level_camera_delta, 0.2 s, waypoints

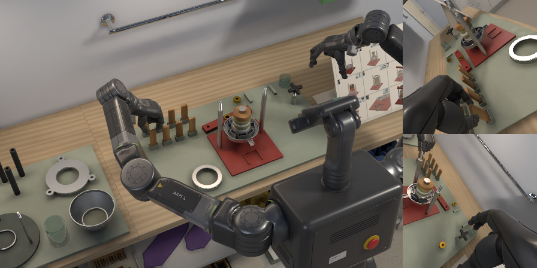R 382 1150 1311, 0 100 0, -82 0 58, 91, tips 15 -9 124, 23 99 126, 6 96 125, -10 40 66, -22 39 60. L -170 1334 1225, 0 100 0, -91 0 -42, 6, tips 15 -33 124, 16 -64 125, 7 -45 64, -10 -41 58, -22 -41 52. Base. Camera 1434, -1 74 67, 100 1 0

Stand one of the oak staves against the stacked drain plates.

R500500500500500500478t500512501i500489500m500488500r500500500l500500500 L500480500500499500494t501494499i501506499m500500500r500499499l501501501 B500500500
